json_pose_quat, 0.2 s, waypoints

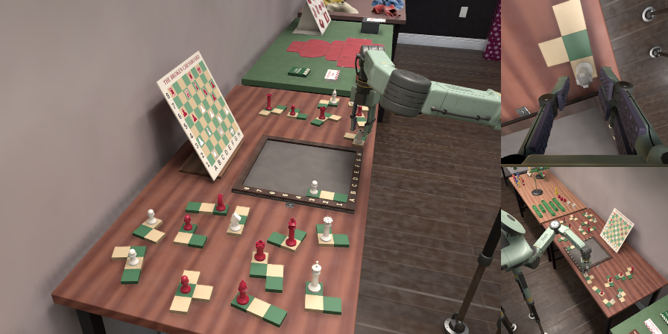R 613 -197 69, 0 0 -100, -90 43 0, 39. Base. Camera 682 1183 731, 19 -83 -53, -97 -23 1
{"arm": {"position": [0.613, -0.197, 0.069], "rotation": [0.002, 0.536, -0.844, -0.001], "gripper": 0.039}, "base": [0.000, 0.000, 0.000]}

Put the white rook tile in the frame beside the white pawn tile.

{"arm": {"position": [0.613, -0.197, 0.050], "rotation": [0.001, 0.536, -0.844, 0.000], "gripper": 0.031}}
